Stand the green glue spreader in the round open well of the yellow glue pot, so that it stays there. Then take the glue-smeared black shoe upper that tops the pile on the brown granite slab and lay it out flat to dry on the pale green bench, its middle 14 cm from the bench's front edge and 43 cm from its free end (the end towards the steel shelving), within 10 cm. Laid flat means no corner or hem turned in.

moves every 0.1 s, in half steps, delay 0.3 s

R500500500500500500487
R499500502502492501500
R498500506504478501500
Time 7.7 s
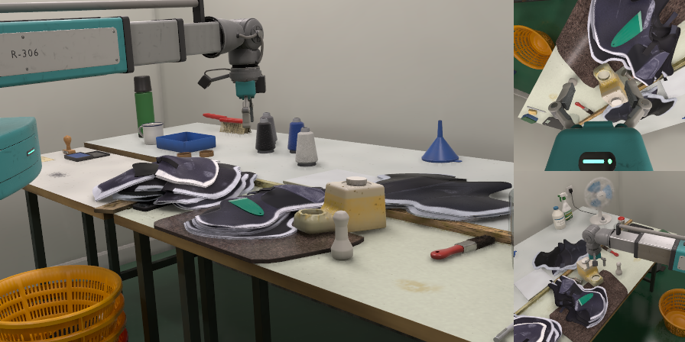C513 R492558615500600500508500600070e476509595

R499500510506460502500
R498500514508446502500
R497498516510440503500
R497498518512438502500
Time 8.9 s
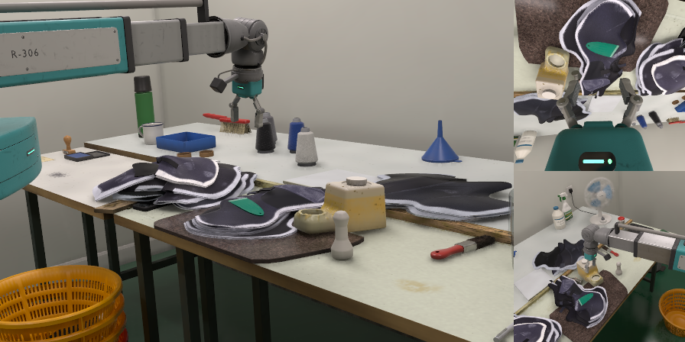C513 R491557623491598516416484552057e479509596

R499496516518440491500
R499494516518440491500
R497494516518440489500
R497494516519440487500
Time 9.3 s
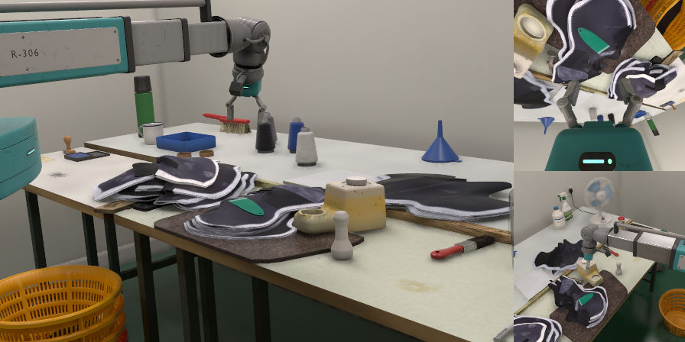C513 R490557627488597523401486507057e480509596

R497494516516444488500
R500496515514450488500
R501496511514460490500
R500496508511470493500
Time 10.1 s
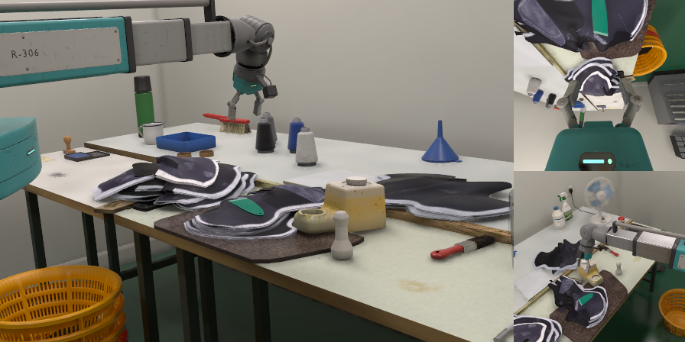C513 R490555633483593533418505443057e482510597

hold
R500504500
R500512500e499512502
R500522500e499522502
R500534500e499534502
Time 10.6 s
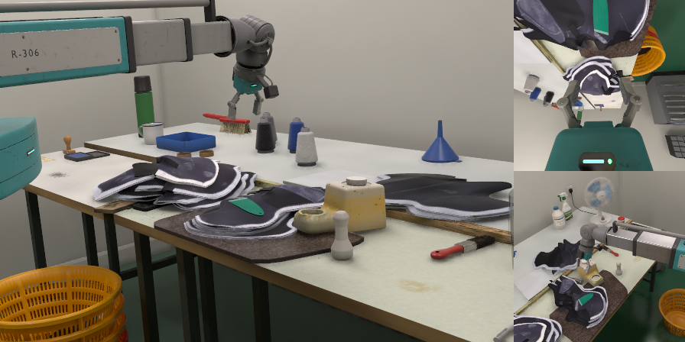C513 R490555632482593533418505443057e482510597

R500544500e499542502
R500554500e499546504
R500558500e498544506
R500558500e499544504
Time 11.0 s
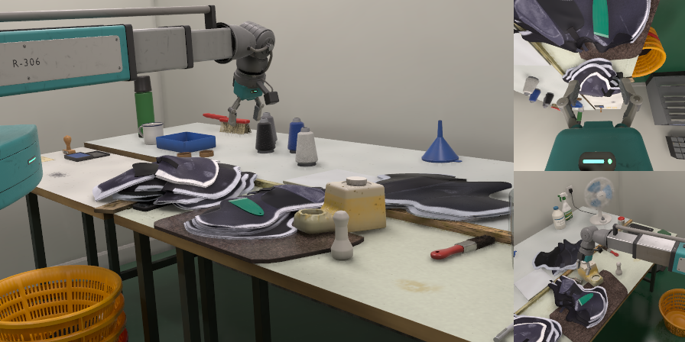C513 R490560632483593533418505443057e482516597

R500554500e499544502
R500556500e499544502
R500556500e499544502
R500554500e499544502
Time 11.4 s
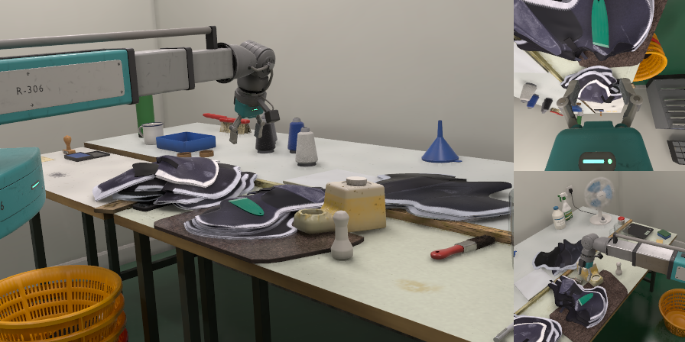C513 R490571632483593532418505443057e481527597

R500556500e499544502
R500554500e499544502
R500556500e499544502
R500556500e499544502
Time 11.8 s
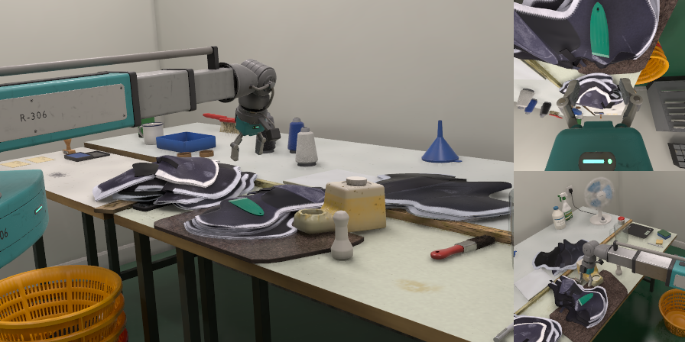C513 R490581632483593532418505443057e482537597

R500556500e499544502
R500556500e499544502
R500556500e500544500
R500552500e500544500
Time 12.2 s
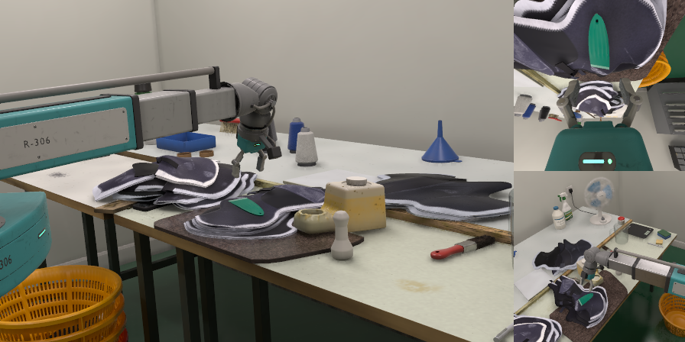C513 R490591633483593532418505443057e481547597

R500542500e501544496
R500528500e501530496
R501512498e501512498
hold
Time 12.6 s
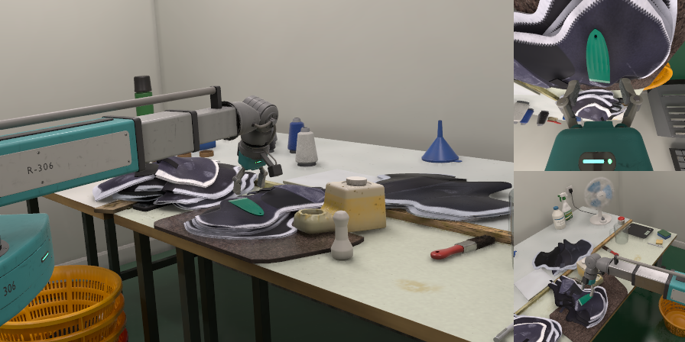C513 R490601633483593533418505443057e482556597

hold
hold
R500500508
R500500513
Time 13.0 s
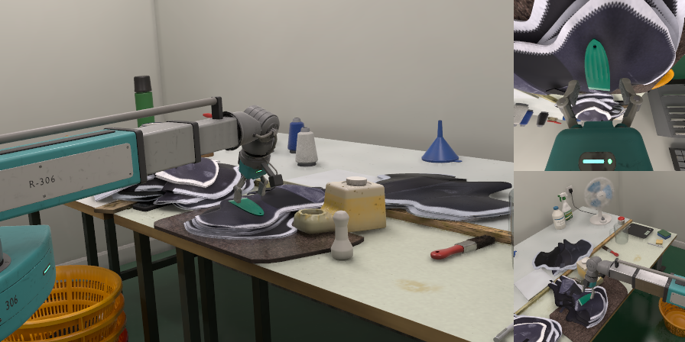C513 R490603632482593533418505443057e482558597

R501500511
hold
hold
hold
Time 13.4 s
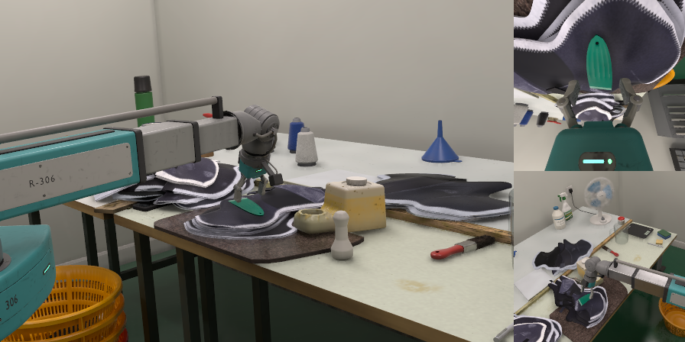C513 R490603634483593533418505443057e482558598

R500504500
R500518500e498518499
R500532500e498532499
R500540500e498540499
R500532500e498532499
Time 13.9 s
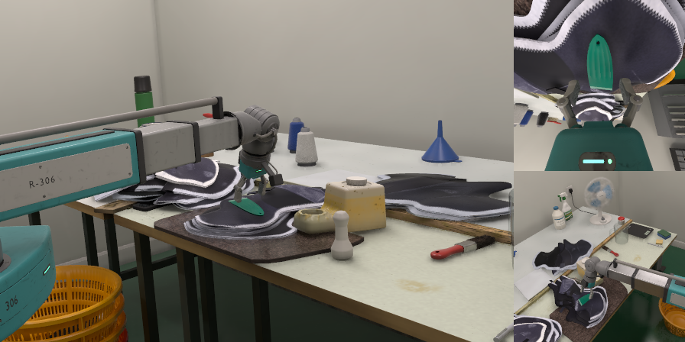C513 R490605634483593533418505443057e482560598

R500516500e500516500
hold
hold
R500500500501500498490
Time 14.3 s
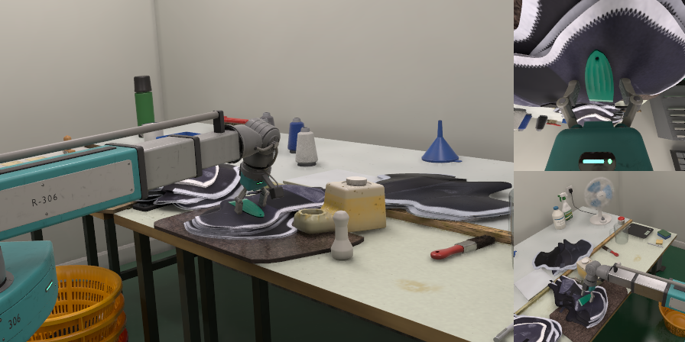C513 R490611634482593533418505443057e482566598

R500500500501500498490
R500500500500500500490
R500500500500500500490
R500500500500500500490
R500500500500500500490
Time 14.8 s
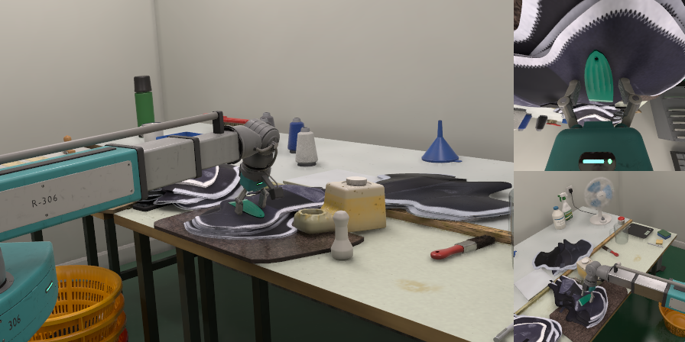C513 R490611634483593533418506443049e482566598

R500500500500500500490
R500500500500500500490
R500500500500500500490
hold
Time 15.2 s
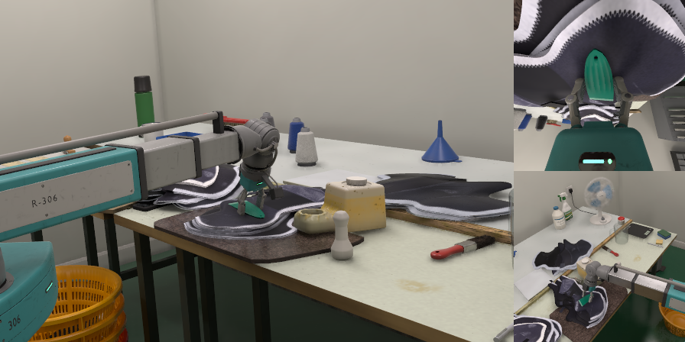C513 R490611634483593533418506443040e482566598

hold
R499496502
R499484502e501484503
R500468500e502468501
R500454500e503458499
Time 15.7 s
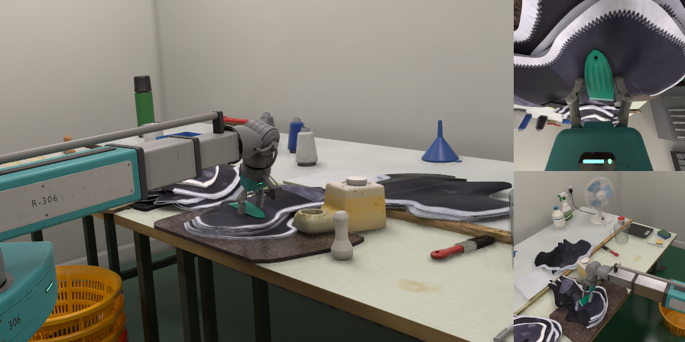C513 R490611634483593533418506443040e482566598

R500450500e503454499
R500454500e500454500
R500468500e500468500
hold
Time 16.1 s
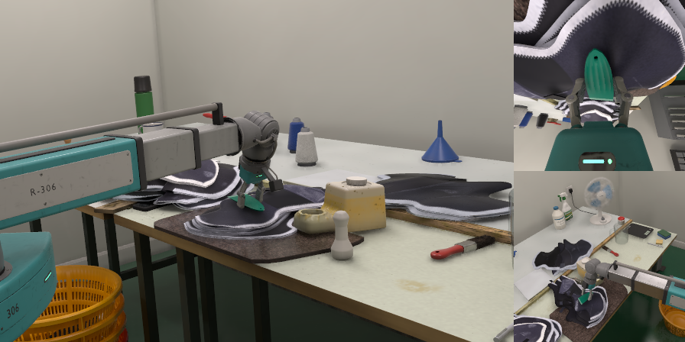C513 R490604634483593534418506443040e482557598

hold
R515506492498496487500
R533506483496494472500
R548506473494490458500
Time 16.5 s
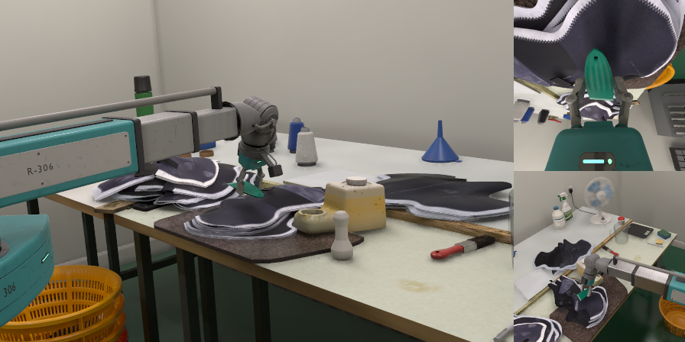C513 R490599634483593533418506443040e482553599

R558502468493488448500
R563496465491484443500
R561486465489482442500
R558478468486482443500
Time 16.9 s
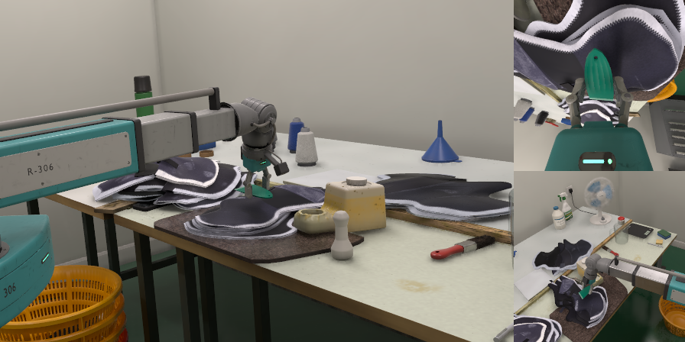C513 R498600630503595530425522438040e479553595

R554472469486480445500
R551466472483478447500
R546460474481478446500
R541454477481476448500
